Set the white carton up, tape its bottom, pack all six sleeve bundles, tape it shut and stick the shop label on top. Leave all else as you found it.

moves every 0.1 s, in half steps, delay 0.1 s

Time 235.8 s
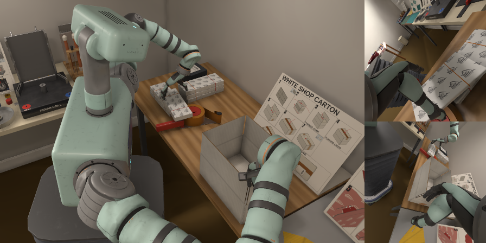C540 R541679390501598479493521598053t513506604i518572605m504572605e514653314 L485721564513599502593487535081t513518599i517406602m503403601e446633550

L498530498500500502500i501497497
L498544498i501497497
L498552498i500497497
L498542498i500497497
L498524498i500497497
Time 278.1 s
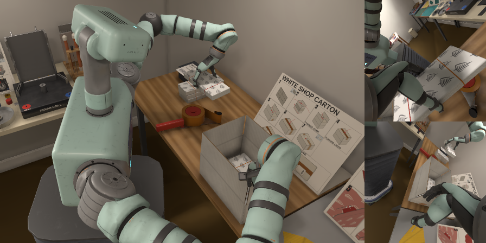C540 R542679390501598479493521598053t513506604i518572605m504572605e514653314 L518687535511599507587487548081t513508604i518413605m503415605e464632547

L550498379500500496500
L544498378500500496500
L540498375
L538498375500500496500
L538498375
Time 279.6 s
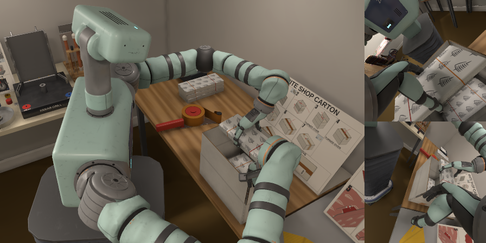C540 R542679389501598479493521598053t513506604i518572605m504572605e514653314 L548687453516598510586482548081t513508604i517413605m504415605e512646509

L498496498498500498500
L498496498
hold
hold
hold
L496498502
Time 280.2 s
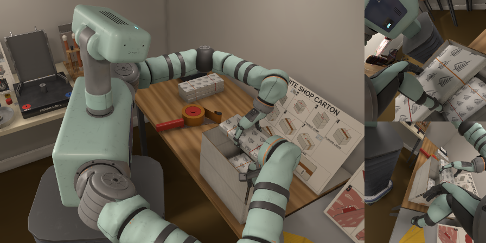C540 R542679390501598479493521598053t513506604i518572605m504572605e514653314 L548687453517598509585481548081t513508604i517413605m504415605e512646510

hold
L496498502
hold
hold
L500520502504500496500
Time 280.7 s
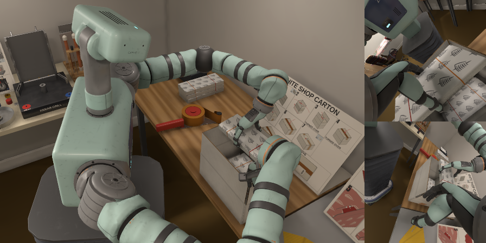C540 R542679390501598479493521598053t513506604i518572605m504572605e514653314 L547688454517598509585481548081t513508604i517413605m504415605e512647510

L504548504505500493500
L509578505507500489500
L511600509508500485500
L516610512508500483500t499469502i500517503m501514500
L518610514508500483500
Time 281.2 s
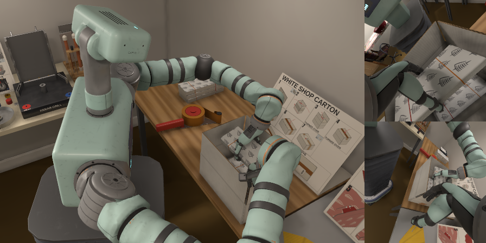C540 R542679390501598479493521598053t513506604i518572605m504572605e514653314 L551711456527595516583469547081t513508604i517413605m504415605e511658510

L520598514508500485500
L520584512507500487500
L515566510
L511550509502500496500t502469502
L507532505
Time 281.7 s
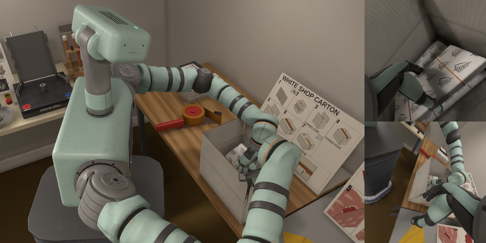C540 R542679390501598479493521598053t513506604i518572605m504572605e514653314 L557733459535592520580460545081t511508604i518414605m504415605e510668506

L500518502
hold
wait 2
L498498502t502477503i499512503m500511501
Lt501492502i500504501m500504500
Lt500501500i500501500m500499500
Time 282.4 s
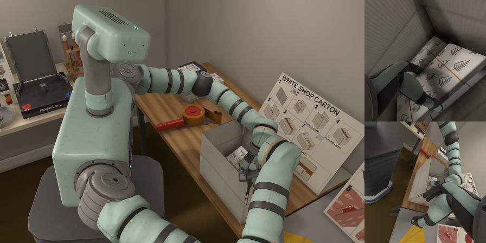C540 R542679389501598479493521598053t513506604i518572605m504572605e514653314 L557736459535591520580460545081t512509603i518412604m504415605e510670505

Lt500501500i500501500
Lt500499500i500499500m500497500
Lt500499500i500497499m500497500
Lt500504499i500493497m500494499
Lt501503499i500495498m499495499
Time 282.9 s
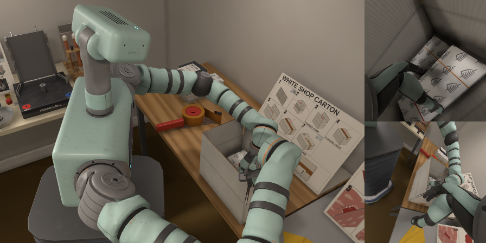C540 R542679390501598479493521598053t513506604i518572605m504572605e514653314 L557736459535591520580460545081t512512603i518411604m504411605e510670505

hold
hold
L498496500i500498499
hold
hold
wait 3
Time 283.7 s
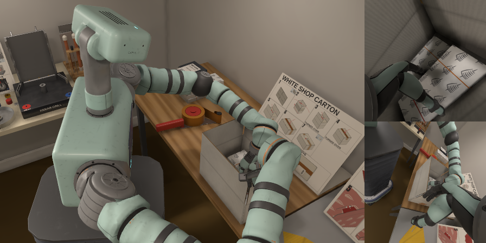C540 R542679390501598479493521598053t513506604i518572605m504572605e514653314 L557736459535591520579459545081t513513602i517411604m503408604e510670505

hold
hold
hold
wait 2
L498496500503500494500
L500492502507500489500
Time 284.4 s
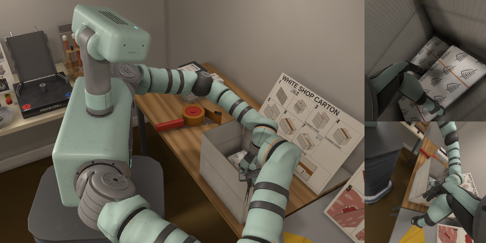C540 R542679390501598479493521598053t513506604i518572605m504572605e514653314 L557736459537591521579458545081t513513602i517411604m503408604e510670506

L502490504510500481500e497502506
L503488506513500474500
L502488504514500478500
L502490502510500483500
L500494502
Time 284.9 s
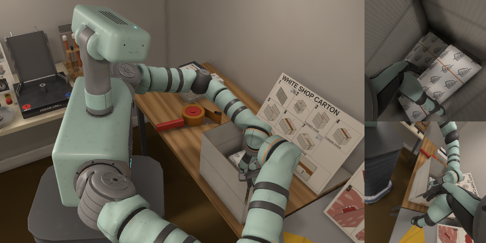C540 R541679390501598479493521598053t513506604i518572605m504572605e514653314 L559733460553579530569439539081t513513602i517410604m503408604e509669508

hold
Li500498499
Li501498498
R498494502 L498492500i501498498
R496480504 L494470499496500504500i501498498
R497462508 L487444495493500511500i500498497
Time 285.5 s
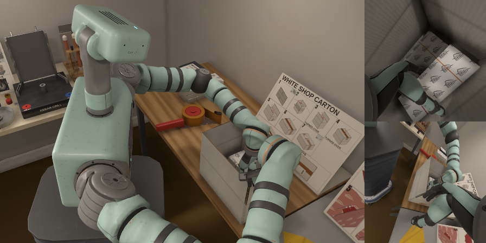C540 R541678390501598479493521598053t513506604i518572605m504572605e515652314 L559730460552580530569440540081t513514602i518410604m503408604e509667509

R498438514 L483414492490500519500i500498498
R498422518 L481388492485500528500i500499499
R496432519 L481376490482500532500
R495452513 L481374492482500532500
R498474504 L478384501483496530500
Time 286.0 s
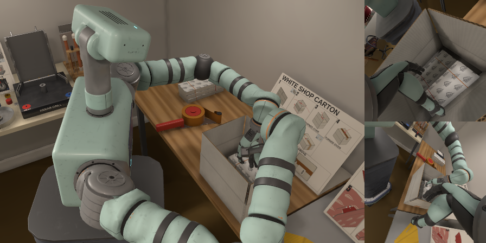C540 R541662394501598479493521598053t513506604i518572605m504572605e518642320 L554702458531593517581464546081t513514602i518408603m503408604e511652511

L474398515485492526500
L463430547488480518500
L451464580491468509500e445508581
L446484603493460505500
R496496504 L443492611494456503500
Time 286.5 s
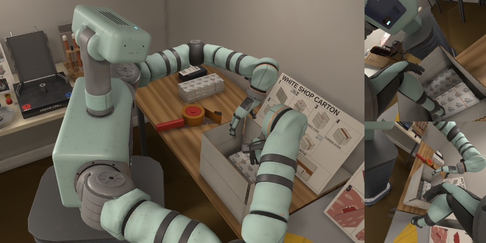C540 R542661394501598480493520598053t513506604i518572605m504572605e518642320 L543686473516598511572480567081t513514602i518408603m503408604e499648527

L441494612494456503500
L441496612494458503500
L443496611496456502500
L442494609496456502500
L442494609496458502500
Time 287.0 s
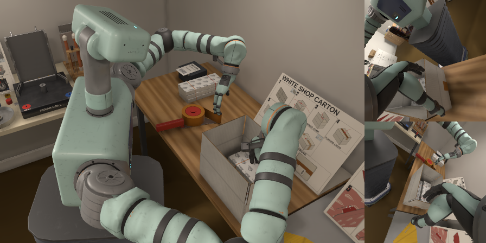C540 R542661394501598479493521598053t513506604i518572605m504572605e518642320 L527686504511599512538485591081t513514602i518408603m503408604e468644548

L442494609496458502500
L442500609496456502500
L442506607496456502500
L444512605496458500500
L444518605496460500500
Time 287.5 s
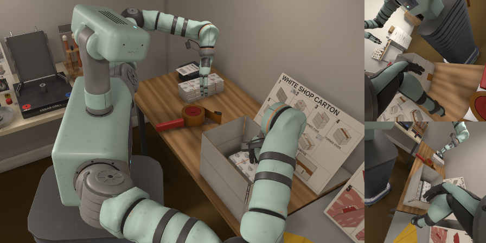C540 R541661394501598479493521598053t513506604i518572605m504572605e518642320 L512687535505599510498490600081t513514602i518408603m503408604e442623547

L444522605496458502500
L446524605496458502500
L444524605498458500500
L444524605498460500500
L444524605496458502500
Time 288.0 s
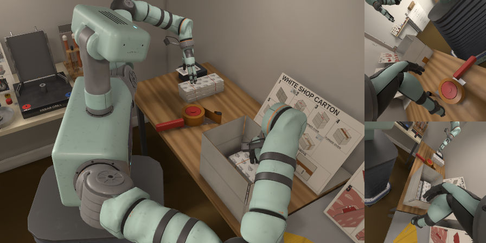C540 R542661394501598479493521598053t513506604i518572605m504572605e518642320 L498694562501600507463494593081t513514602i518408603m503408604e439616544

L444524603496458502500
L444524603496458500500
L447524599496460500500
L457520580498468500500
L468514554500478502500
